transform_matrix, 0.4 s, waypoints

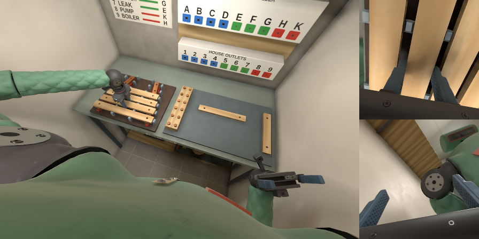R 270 -245 1220, -19 5 98, -39 91 -12, 110. L 546 512 916, 1 0 -100, 100 -2 1, 41. Base. Camera 120 27 1631, 50 16 -85, 31 -95 0
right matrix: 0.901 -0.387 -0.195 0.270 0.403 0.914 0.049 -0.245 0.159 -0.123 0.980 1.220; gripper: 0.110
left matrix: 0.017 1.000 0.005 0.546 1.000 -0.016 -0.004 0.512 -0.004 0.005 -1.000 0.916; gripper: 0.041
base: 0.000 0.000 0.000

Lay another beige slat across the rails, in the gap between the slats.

left matrix: 0.004 1.000 0.002 0.546 1.000 -0.004 -0.003 0.511 -0.003 0.002 -1.000 0.914; gripper: 0.056
